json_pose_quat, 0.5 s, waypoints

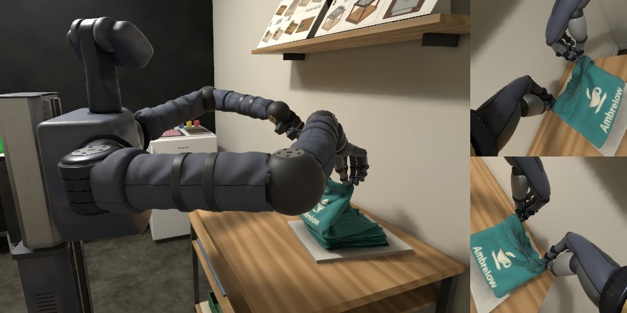R 662 -50 1018, 24 1 -97, 81 55 21, 0, tips 12 41 125, 21 49 125, 6 54 127, -12 47 121, -27 49 109. L 658 87 1017, 24 1 -97, -83 51 -21, 0, tips 15 -46 125, 23 -56 127, 5 -45 124, -13 -47 122, -28 -49 109. Base. Camera 204 -758 1300, 19 95 -26, 98 -20 -1
{"right": {"position": [0.662, -0.050, 1.018], "rotation": [0.104, 0.472, 0.873, 0.063], "gripper": 0.000, "thumb": [0.012, 0.041, 0.125], "index": [0.021, 0.049, 0.125], "middle": [0.006, 0.054, 0.127], "ring": [-0.012, 0.047, 0.121], "little": [-0.027, 0.049, 0.109]}, "left": {"position": [0.658, 0.087, 1.017], "rotation": [0.110, -0.491, 0.862, -0.057], "gripper": 0.000, "thumb": [0.015, -0.046, 0.125], "index": [0.023, -0.056, 0.127], "middle": [0.005, -0.045, 0.124], "ring": [-0.013, -0.047, 0.122], "little": [-0.028, -0.049, 0.109]}, "base": [0.000, 0.000, 0.000]}

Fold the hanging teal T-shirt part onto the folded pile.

{"right": {"position": [0.704, -0.049, 0.990], "rotation": [0.113, 0.471, 0.872, 0.069], "thumb": [0.021, 0.082, 0.101], "index": [0.018, 0.027, 0.114], "middle": [0.004, 0.039, 0.119]}, "left": {"position": [0.700, 0.088, 0.990], "rotation": [0.117, -0.490, 0.862, -0.064], "thumb": [0.021, -0.087, 0.101], "index": [0.018, -0.027, 0.114], "middle": [0.005, -0.036, 0.119], "ring": [-0.013, -0.048, 0.122]}}
